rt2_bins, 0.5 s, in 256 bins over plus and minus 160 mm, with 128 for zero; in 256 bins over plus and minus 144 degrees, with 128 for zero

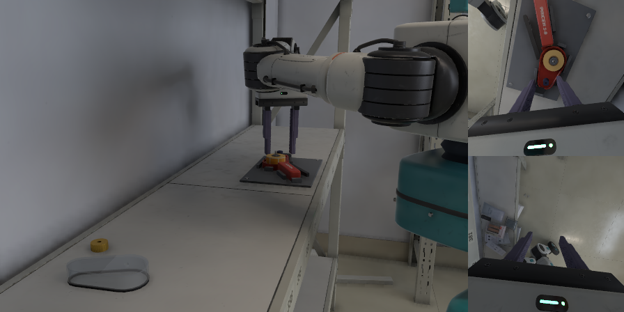R 344 -409 97, 0 0 -100, -75 -66 0, 71. L 570 6 41, 0 0 -100, 40 92 0, 56. Base. Camera -338 763 303, 81 -54 -23, -56 -83 0

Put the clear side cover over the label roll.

0 128 128 128 128 128 128 113 127 130 135 128 128 128 100 128 128 128
